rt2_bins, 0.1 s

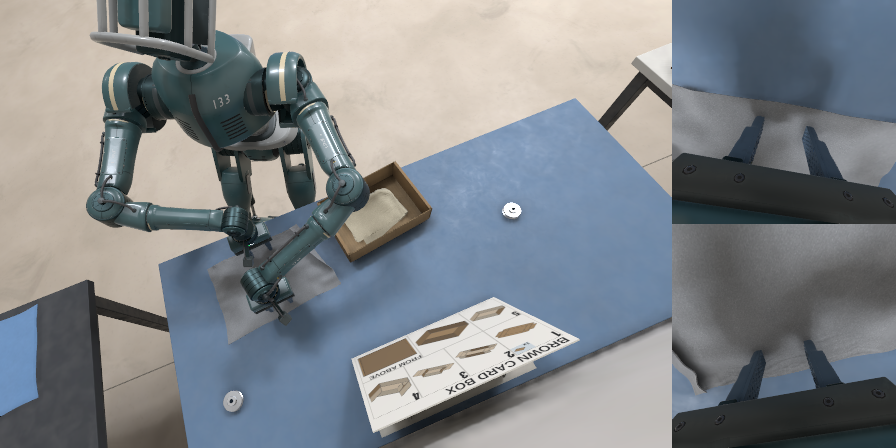R 365 74 797, 0 -1 -100, 46 -89 1, 50. L 525 156 799, 0 -1 -100, 46 -89 1, 50. Base. Camera 724 438 1776, -41 -12 -90, -5 99 -11

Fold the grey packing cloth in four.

0 128 128 126 128 128 128 139 128 128 126 128 128 128 140 128 128 128
